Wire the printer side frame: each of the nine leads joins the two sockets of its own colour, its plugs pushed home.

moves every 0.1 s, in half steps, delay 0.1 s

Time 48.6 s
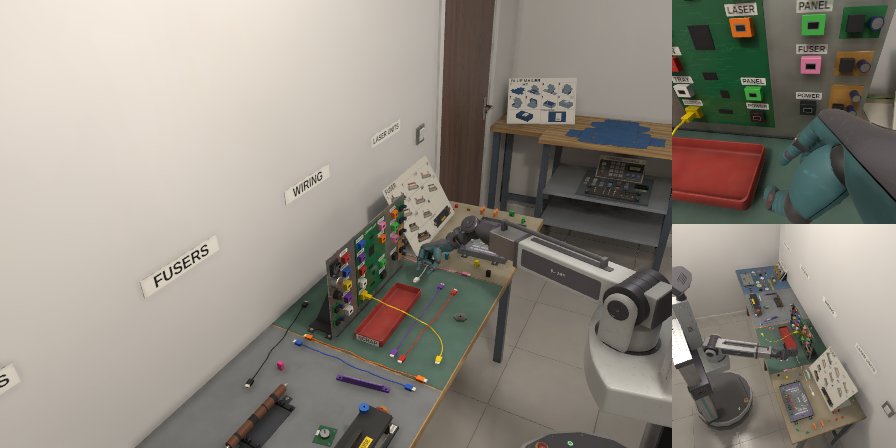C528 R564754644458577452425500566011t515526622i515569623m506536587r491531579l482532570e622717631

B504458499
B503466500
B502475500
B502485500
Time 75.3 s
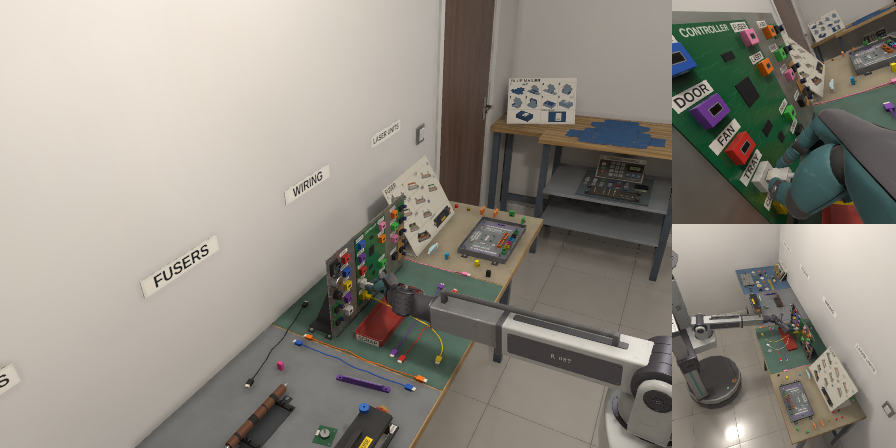C528 R514744606425543551556500583000t514536621i516560622m507532570r492529563l483531556e557724543

hold
hold
R494502501499508506500
R492504499498514513500
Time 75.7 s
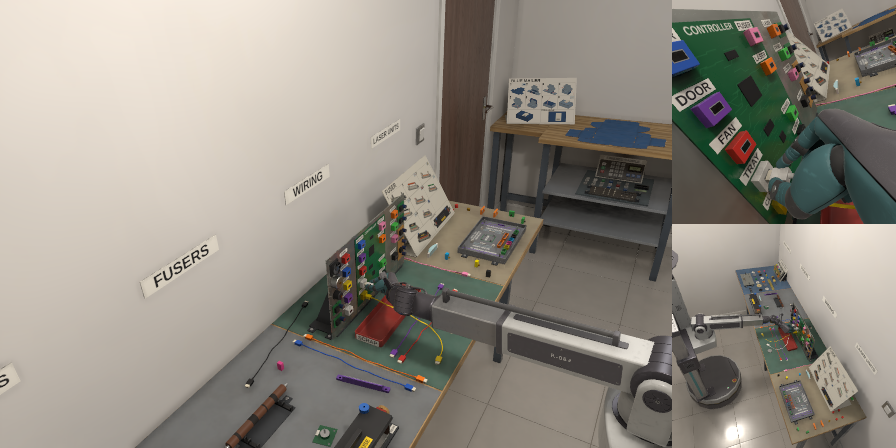C528 R514744606425543550555500583000t514535622i516560622m507532570r492529563l483531556e558724543

R492504503496504509500
R493502507492492503500
R493500507486500499500
R491498504481512497500
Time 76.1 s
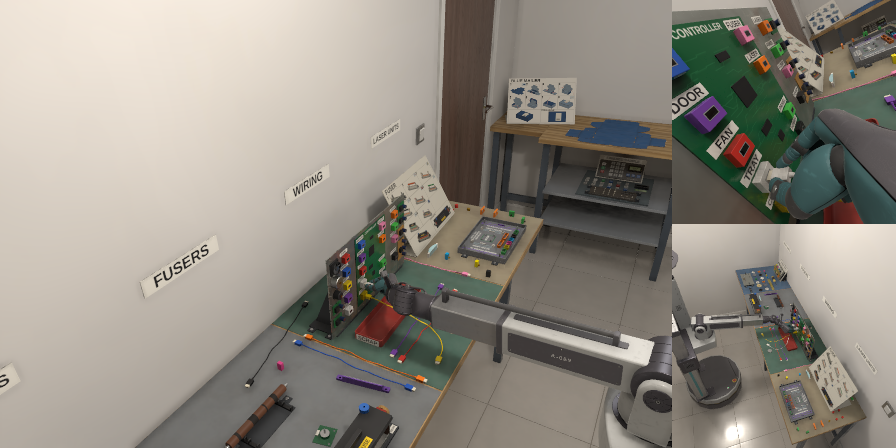C528 R514744606424542550558508581000t514536621i516561622m507532570r492529563l483531556e557723544

R489500504489506498500
R491502506500492498500
R495506507511486502500
R493508505515488505500
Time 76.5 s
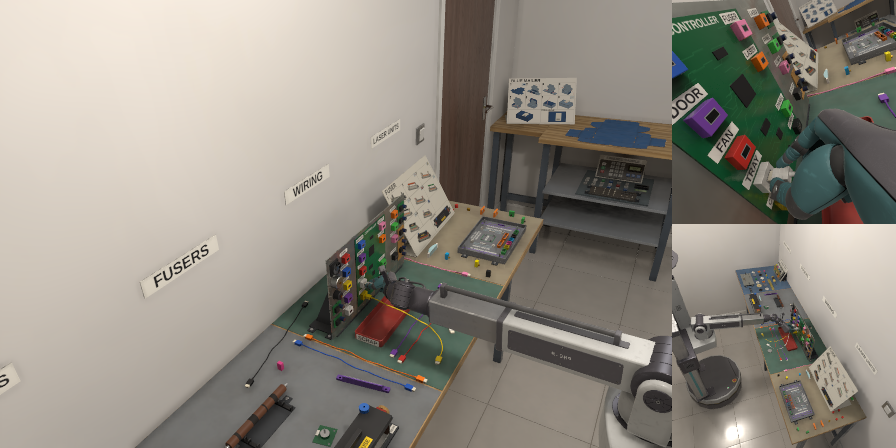C528 R514744607424544548558510581000t513536621i516561622m507532570r492529563l483531556e556721544

R490506502505502505500
R488502500492516501500
R488502502491510497500
R491502506499496496500
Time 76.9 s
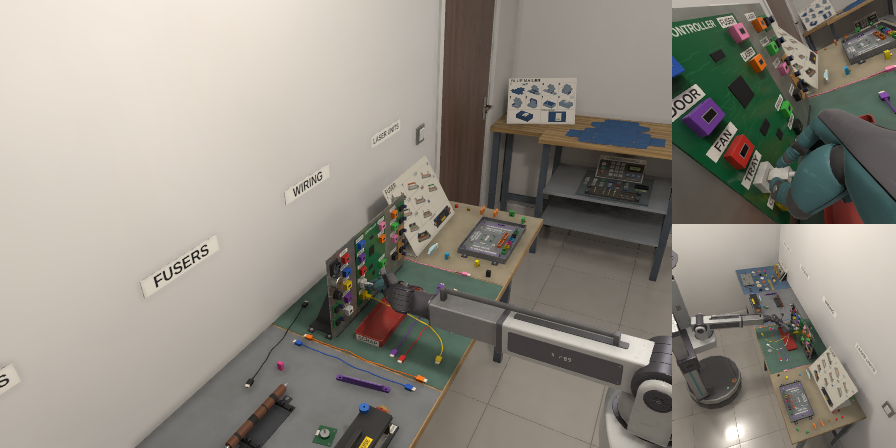C528 R513744606425542551560510579000t513536621i516561622m507532570r492529563l483531556e555722543

R493502505502492498500
hold
hold
R490502502505506503500
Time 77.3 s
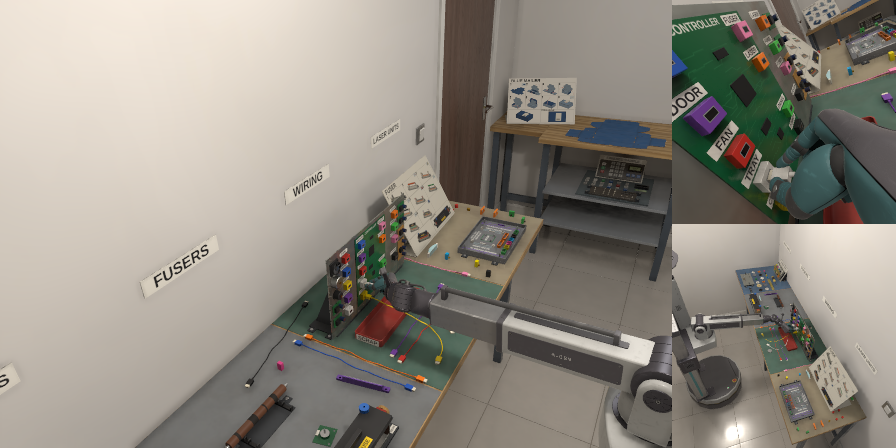C528 R514744607424542549558509581000t513536621i516561622m507532570r492529563l483531556e557722544

R488502502509510506500
R491504504503500504500
R491502508494490501500
R489500508487500498500
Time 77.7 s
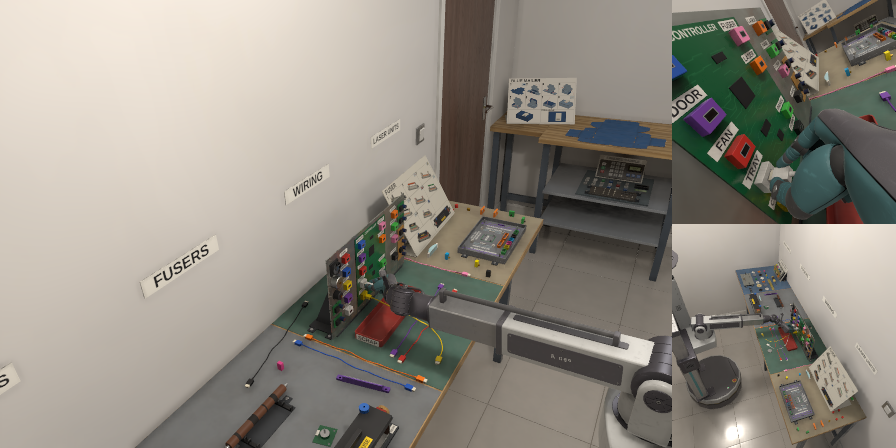C528 R513744607423540550558510581000t513536621i516561622m507532570r492529563l483531556e557723544

R489500504483512497500
R489502504487506498500
R491504506498492498500
R493506507511486502500
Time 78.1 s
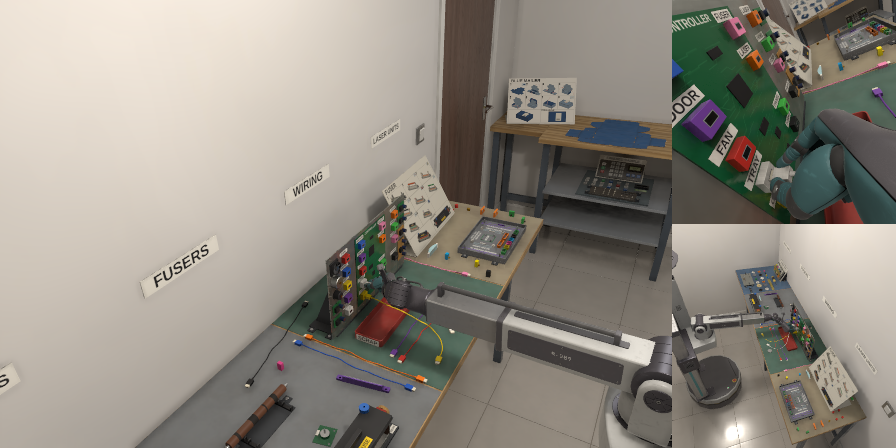C528 R513744607426544550561515578000t513536621i516561622m507532570r492529563l483531556e554720544

R493508507515488505500
R491506504505502505500
R486502502492514501500
R488500502492508499500
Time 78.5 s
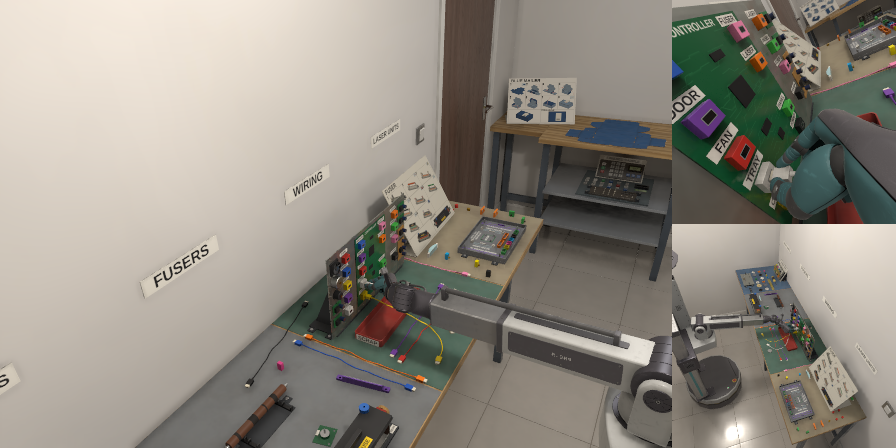C528 R513744607424540551560513579000t513536621i516561622m507532570r492529563l483531556e555722544

R491502504499496496500
hold
R491502506
R491502506500498500500
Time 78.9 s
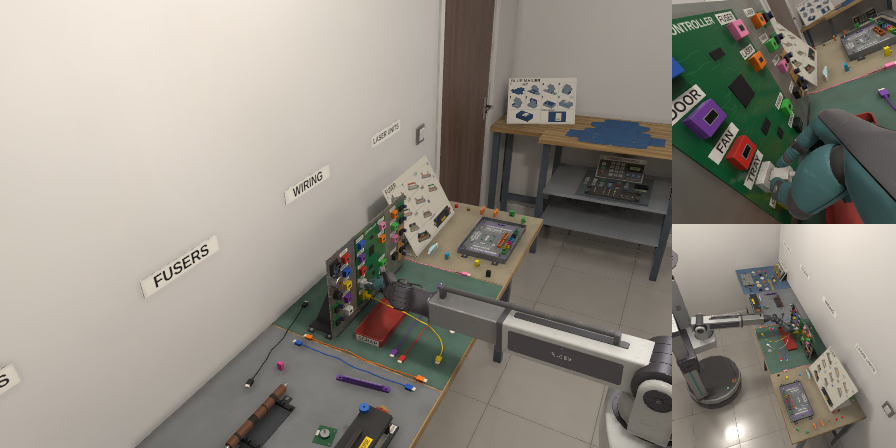C528 R513744607424542550559513579000t513536621i516561622m507532570r492529563l483531556e556721544

hold
hold
R488506502505506503500
R488506502509510504500
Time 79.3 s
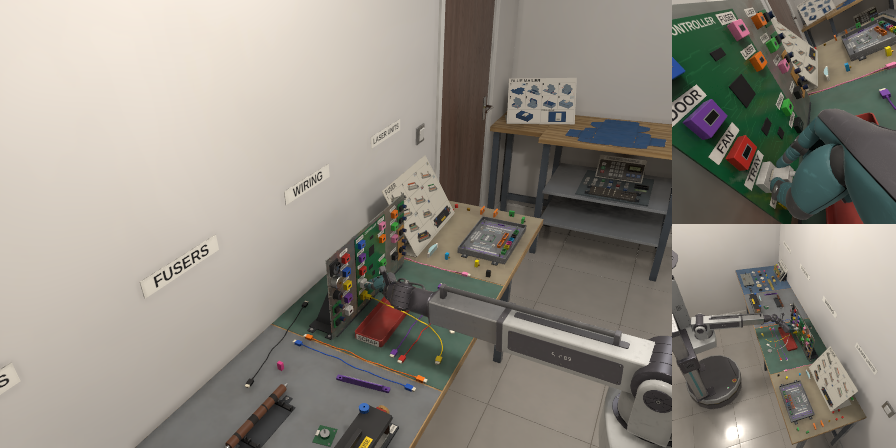C528 R513744607424540552560512579000t513537621i516561622m507532570r492529563l483531556e555722544

R489504504507500503500
R491504508498490500500
R489502508487498498500
R487500504483512495500
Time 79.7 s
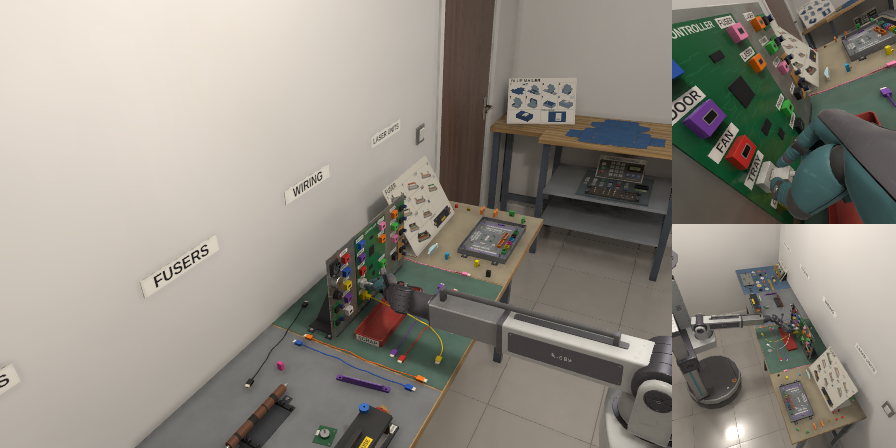C528 R513744607424540551560514579000t512537621i516561622m507532570r492529563l483531556e555722544

R487500504489506496500
R489504508500492498500
R493506507511486504500
R493508507516488507500
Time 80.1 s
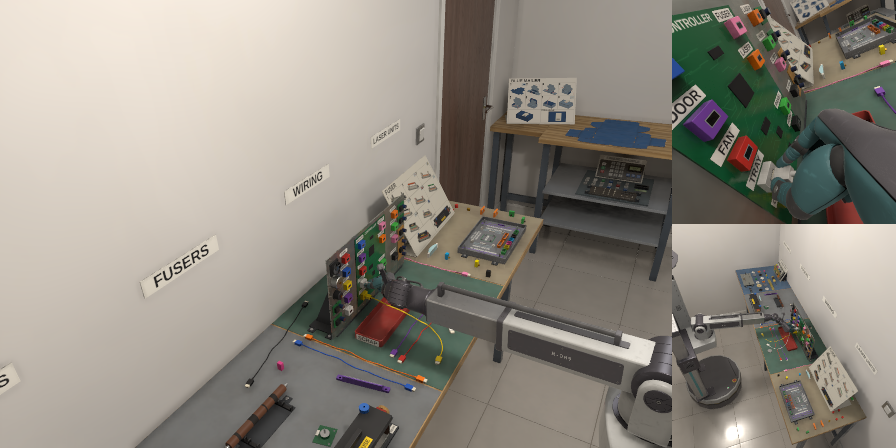C528 R513744607424541549559514580000t512537621i516561622m507532570r492529563l483531556e556721545

R491506504505502505500
R488502502492514501500
R488502502491508497500
R491502504499496496500
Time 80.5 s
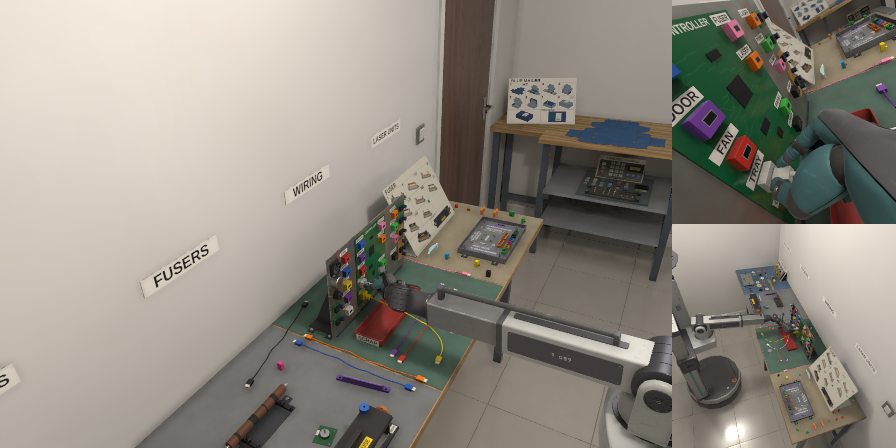C528 R512744607425540552562515577000t513537621i516561622m507532570r492529563l483531556e554722544

R493502505501494496500
R493502505500496498500
hold
hold
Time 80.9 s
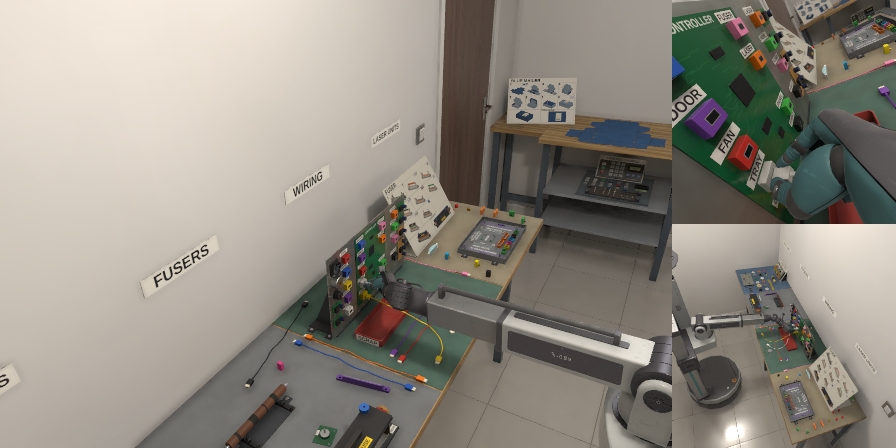C528 R512744607424541550560514579000t513537621i516561622m507532570r492529563l483531556e555721544

R491502504497502496500
R489502504497502492500
R489502506499494496500
R489504508500486502500
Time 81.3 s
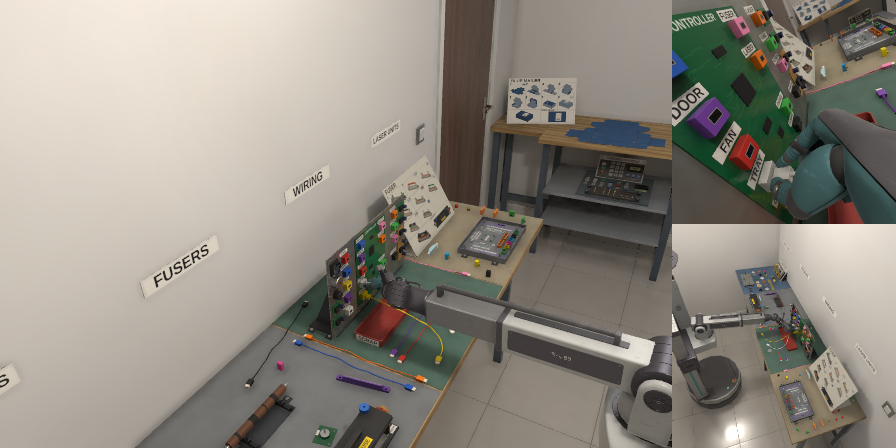C528 R512744607425544549560513579000t513537621i516561622m507532570r492529563l483531556e554720545

R491506506501492504500
R489506504503502504500
R488504502
hold
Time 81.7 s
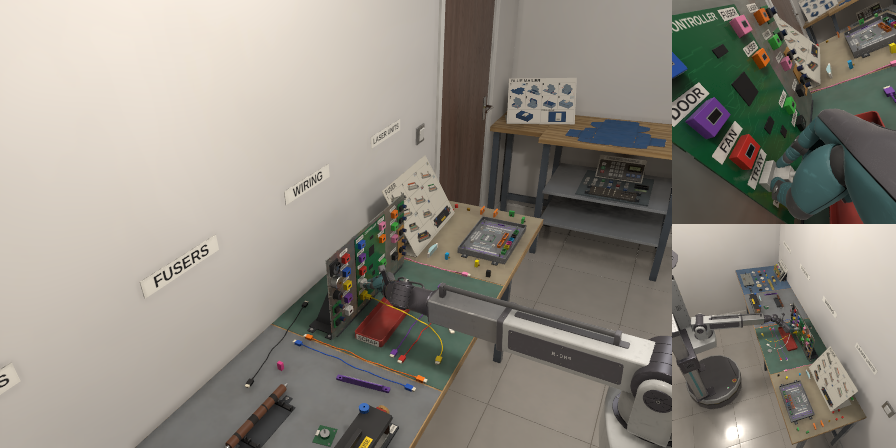C528 R512744607423542548558514580000t513537621i516561622m507532570r492529563l483531556e555721545

R489504504500500500500
hold
R491502504t504517494i503480494
R494502503t504513495i503483495
R498502500t504511496i502486496
R500502498t504510497i502488497
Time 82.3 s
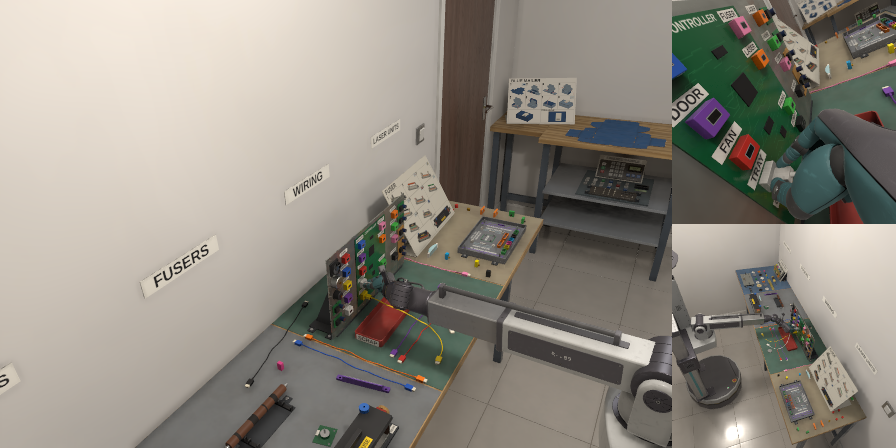C528 R512744607423541549558514580000t513536621i516561622m507532570r492529563l483531556e556721545

Rt503509497i501489497
R500502498t502508498i501490498
Ri501491498m500500501l501500501
R500500498t502507498r499501500l501500502
Ri501492498m500500502
Rm500500502r499501501l501500503
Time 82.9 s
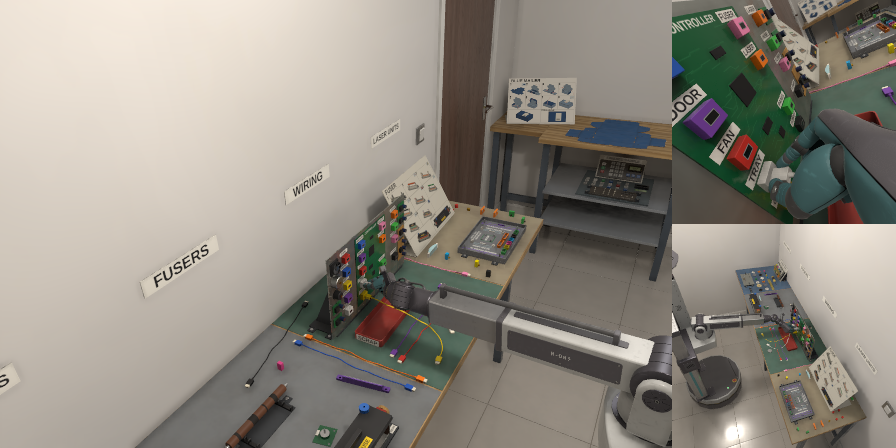C528 R512744607423541549558514580000t514535622i516561622m507532572r492529565l483531558e556721545

Rt502507498m500500503
Ri501492498r500500501l500500502
Rt502503499i501496499m500501504r500500503l501500504
R502500498t502497500i500502501m499502509r500501507l500500504
Rt501492500i499507501m499502511l500501507
R502498498t501492500i499507501m499503510
R513494492r499501503
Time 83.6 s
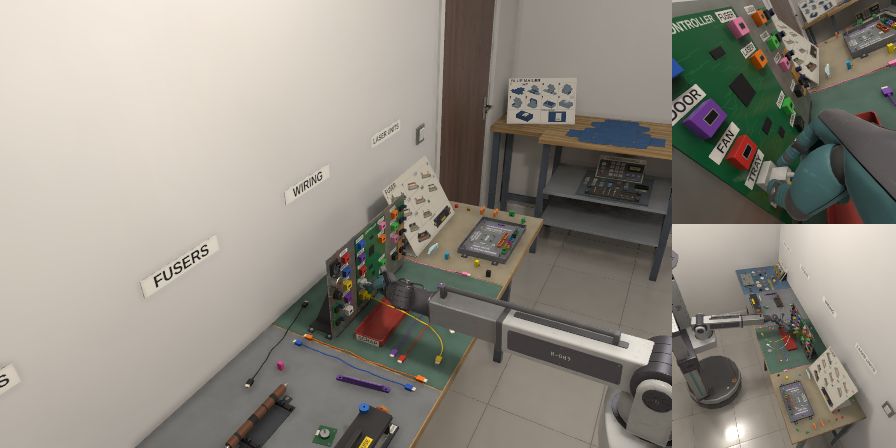C528 R513744607423541549558514580005t515530622i516566623m506534583r492530572l482531564e557721544

R526490485t500498500r499501503l500501502
R540488483502494498500r500501503l500501502
R548488483503486495500l500501502
R550494487503474495500i500499500r500500502l500501502
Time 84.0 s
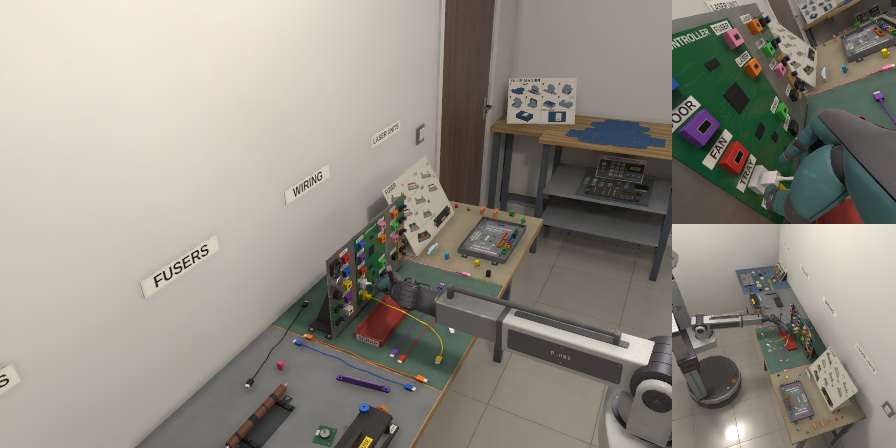C528 R518742604422542547557513581011t515526622i515569623m506536587r491531576l482532567e562720542

R548500495505466493500l500500503
R545504500506464491500
R543504500504464491500
R542502498505464493500
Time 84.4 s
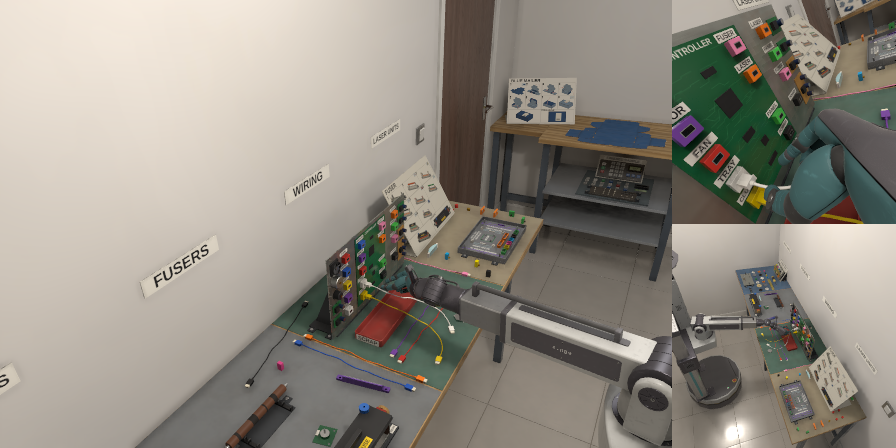C528 R529742601415545528535507594010t515527622i515568623m506536587r491531578l482532570e584719544

R542502498507464493500
R541502501506464491500
R539502501506464491500
R536502500506462491500
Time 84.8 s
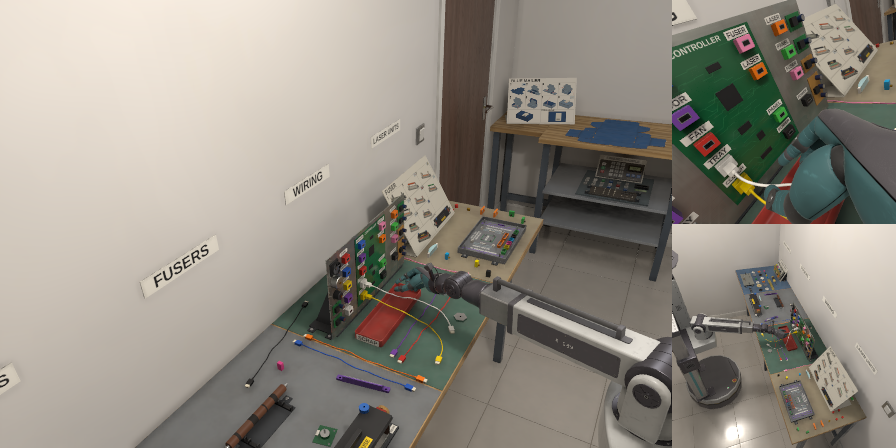C528 R539742601413549507509501600010t515527622i515568623m506536587r491531578l482532570e599719551

R534502498506462491500
R534500498506462491500
R534502498507462493500
R534502498507462493500
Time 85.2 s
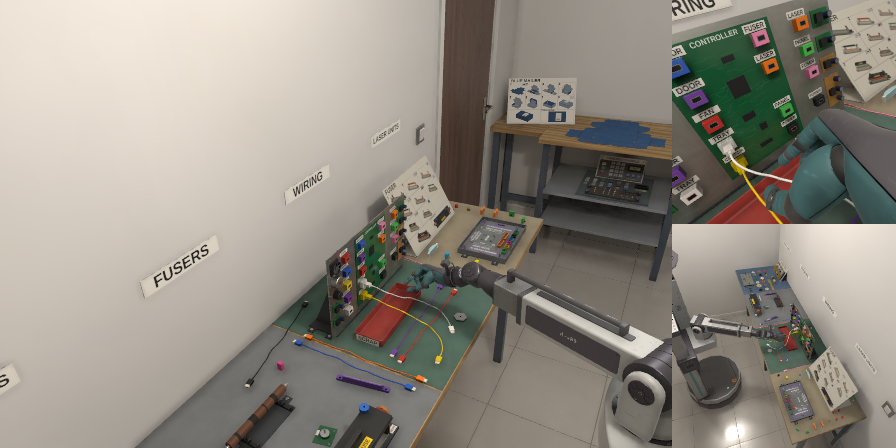C528 R547743599418555486481497598010t515527622i515568623m506536587r491531578l482532570e610718559

R535502500506464491500
R533502500504464491500
R532502498504462491500
R532502498506462491500
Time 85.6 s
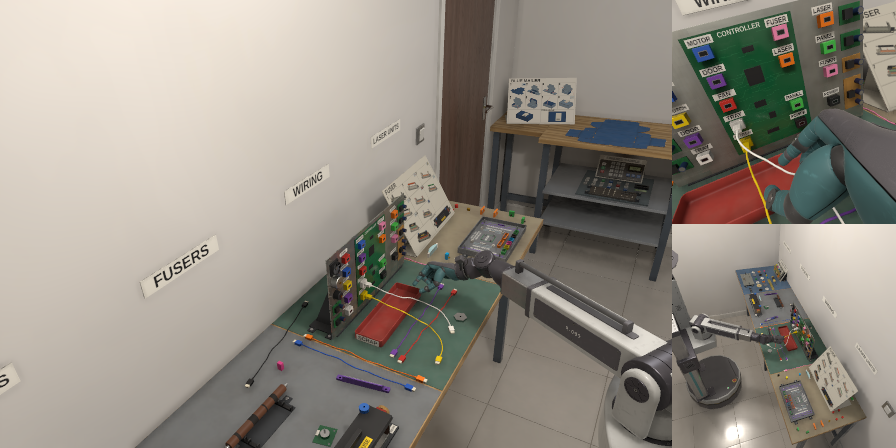C528 R554743599426560470459494591010t515527622i515568623m506536587r491531578l482532570e616717567

R535502500506464491500
R535502500504464491500
R534502498504464491500
R534502498506464491500
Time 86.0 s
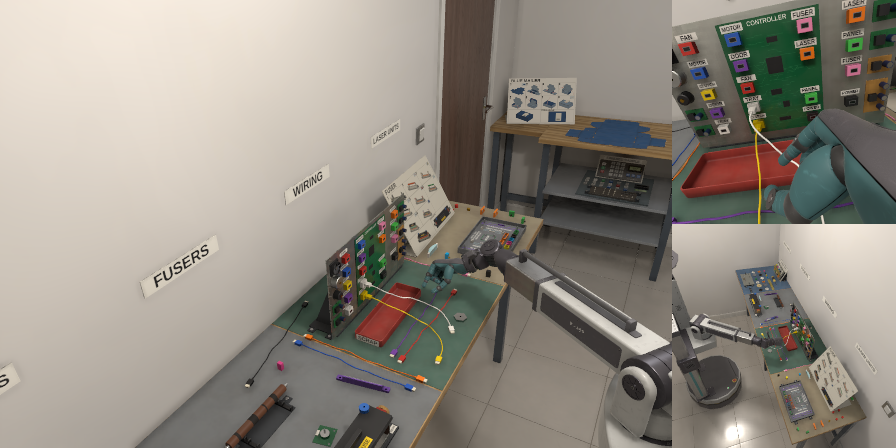C528 R562744597440566454435494576010t515527622i515568623m506536587r491531578l482532570e622715578

R534502498506464491500
R534502498504462491500
R536502498504462491500
R536504496506464491500
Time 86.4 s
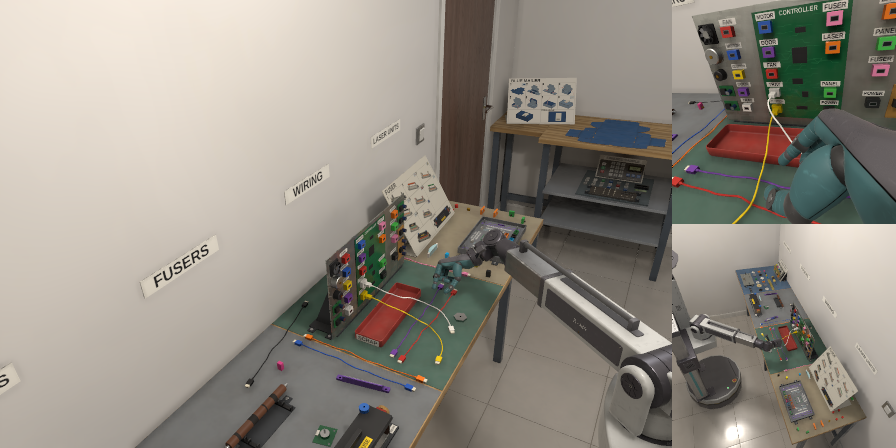C528 R571744596458572444417495555010t515527622i515568623m506536587r491531578l482532570e625712588

R536504496504466491500
R530502497503472491500
R522502498503478493500
R512502498
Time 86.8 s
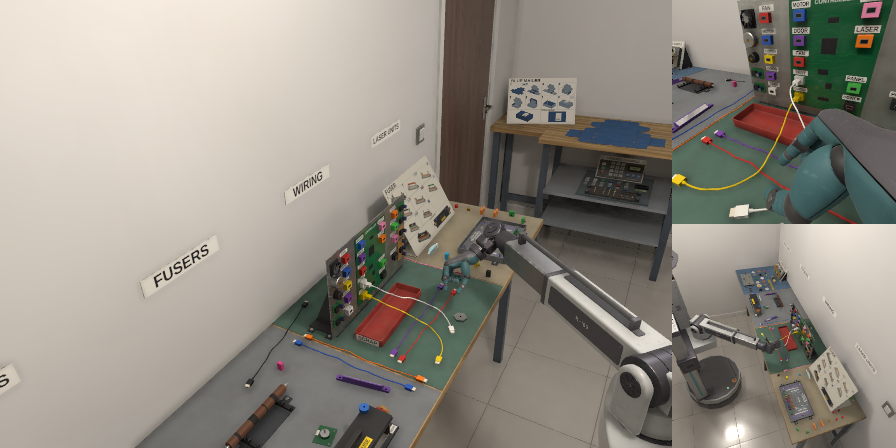C528 R580745595477576439406498533010t515527622i515568623m506536587r491531578l482532570e626710596

R502500500500496498500
hold
hold
hold
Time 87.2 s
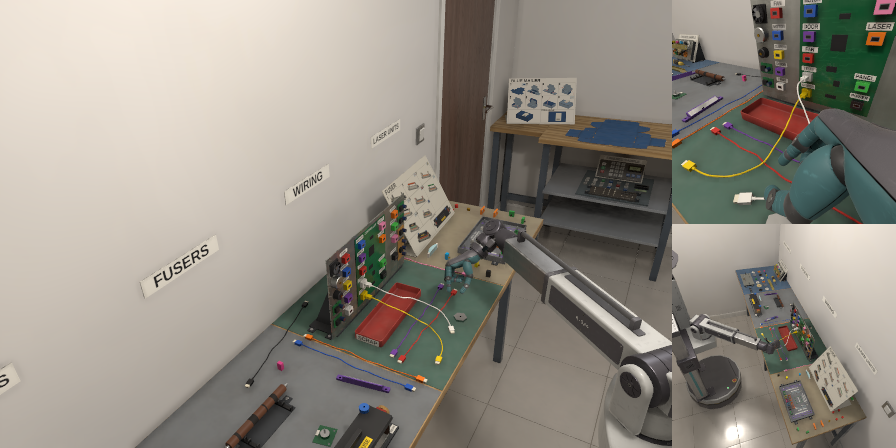C528 R582745595482576438404500528010t515527622i515568623m506536587r491531578l482532570e626710597

hold
R496500499
hold
R496500499
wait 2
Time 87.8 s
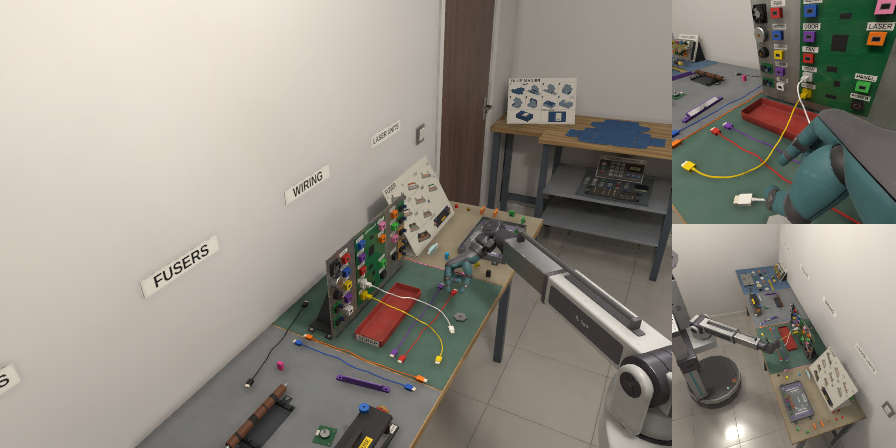C528 R581745595482576438404500528010t515527622i515568623m506536587r491531578l482532570e626710597

hold
R497510492502498500500
R493522483502494500500
R489534474500490500500
R486542468500488500500
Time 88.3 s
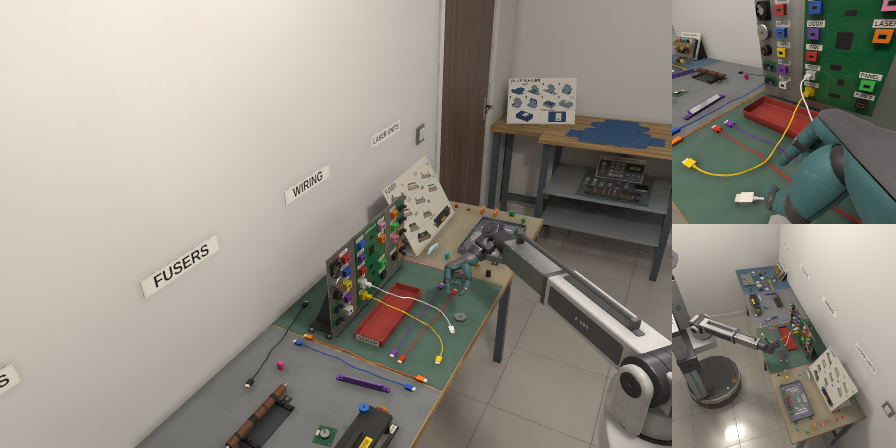C528 R581747593483577438403500526010t515527622i515568623m506536587r491531578l482532570e625711596

R485546464500488500500
R487546462500488500500
R487546464500488498500
R488544468500488498500
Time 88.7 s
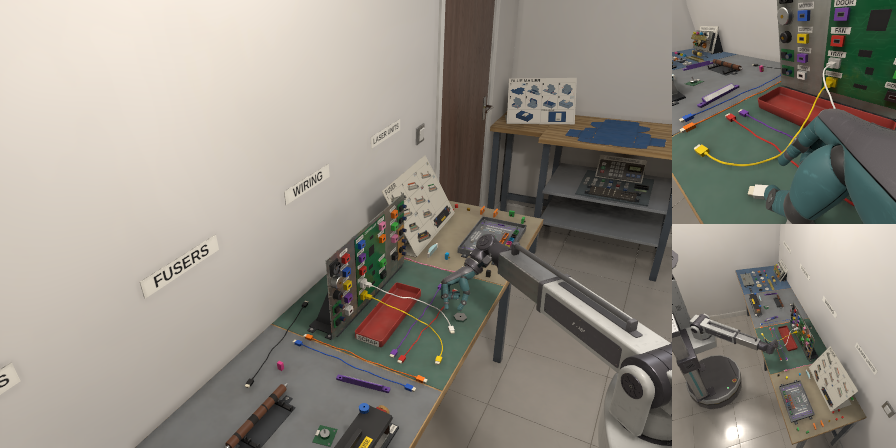C528 R578758584489577437401499516010t515527622i515568623m506536587r491531578l482532570e620722591

R489542475500490500500
R493540483500494500500
R495536493
R498528498
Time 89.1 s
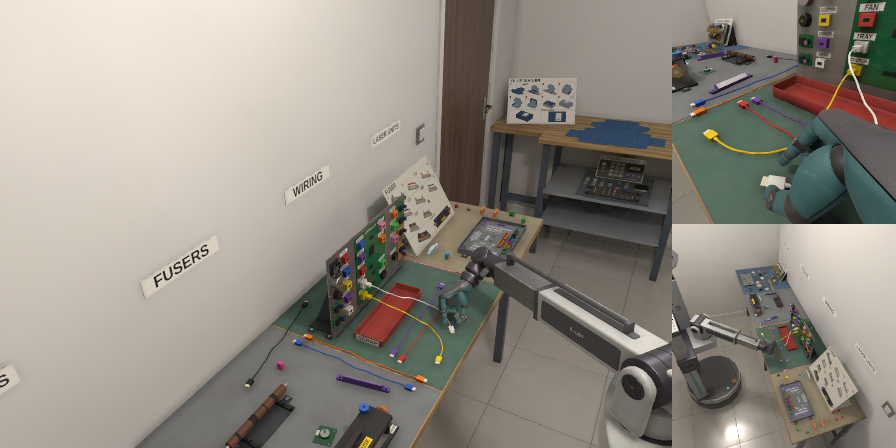C528 R577766580493577436401500510010t515527622i515568623m506536587r491531578l482532570e617728589

R498520500
R498512500
R498510500
R498508498
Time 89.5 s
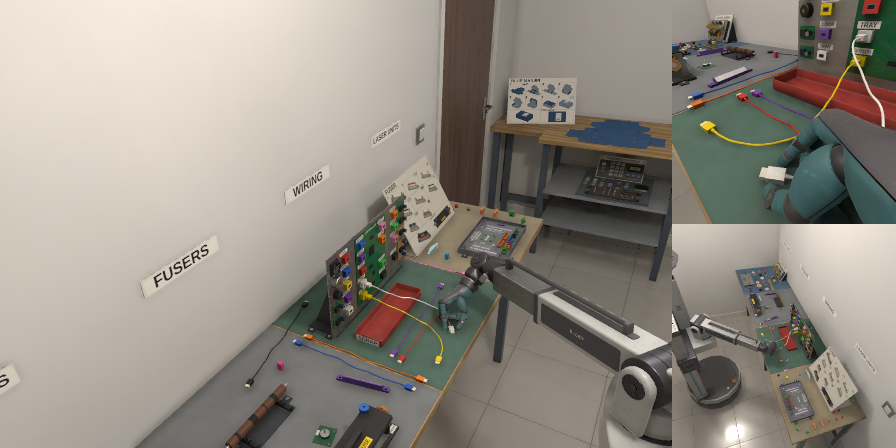C528 R577770580494577436400500510010t517527622i516568623m506536587r491531578l482532570e617731589

Rt497499501i499500500
Rt496499501
hold
R497510496500498500500
R497510496500496500500t497500500i500497499
Rt497504500i500494499
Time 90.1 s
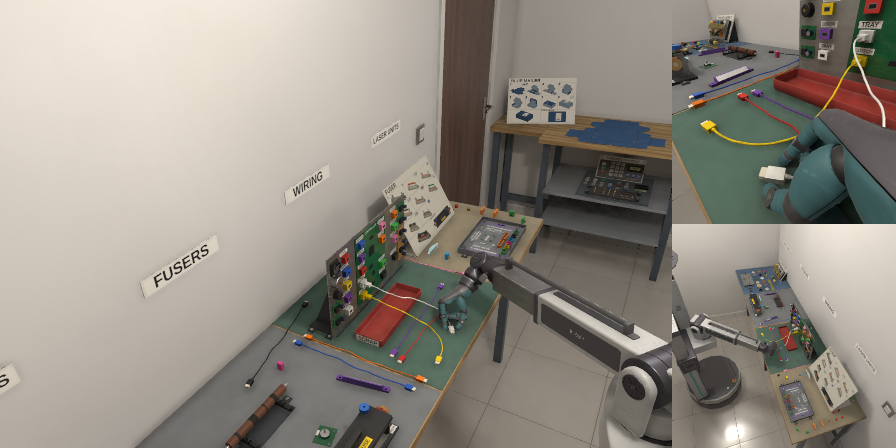C528 R577770580495576436400500508010t517527622i515568623m506536587r491531578l482532570e617731590

Rt497504500i500495499
Ri500498500
Rt497505500i500497500
Rt497505500
